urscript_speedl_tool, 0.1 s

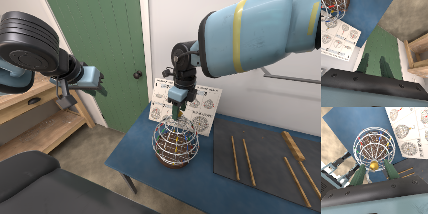R 74 289 312, 0 100 0, 60 0 80, 54. L -226 212 332, 1 84 55, -100 0 2, 32. Base. Head 18 40. Camera 583, 0 64 77, 100 0 0

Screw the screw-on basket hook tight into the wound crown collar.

speedl(in_tool([0.000, 0.000, 0.000, 0.04, -0.03, -1.13]), a=5) # right
rq_move(131) # right
speedl(in_tool([0.000, 0.000, 0.000, 0.00, 0.00, 0.00]), a=5) # left
rq_move(180) # left
set_base([0.000, 0.000, 0.00])
set_head([0.00, 0.00])
